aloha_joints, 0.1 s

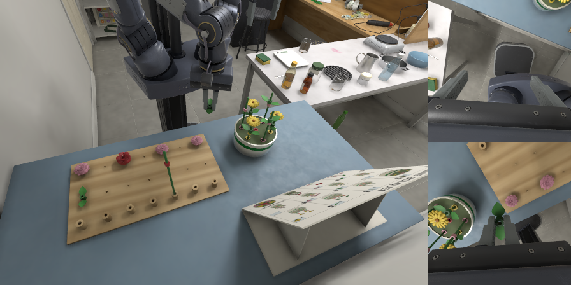R joints -6 28 10 94 -27 66 67, 471 -159 221, 0 -1 -100, -63 -77 1, 14. L joints -32 -8 -6 110 -19 87 28, 297 193 351, 0 0 -100, 0 -100 0, 110. Torso joints 574. Camera 863 -456 632, -49 41 -76, 59 81 6
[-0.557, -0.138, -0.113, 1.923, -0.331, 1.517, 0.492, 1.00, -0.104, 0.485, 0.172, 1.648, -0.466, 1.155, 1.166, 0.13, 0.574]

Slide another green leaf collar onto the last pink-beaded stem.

[-0.557, -0.139, -0.113, 1.923, -0.331, 1.517, 0.491, 1.00, -0.219, 0.538, 0.182, 1.562, -0.444, 1.219, 1.310, 0.00, 0.574]
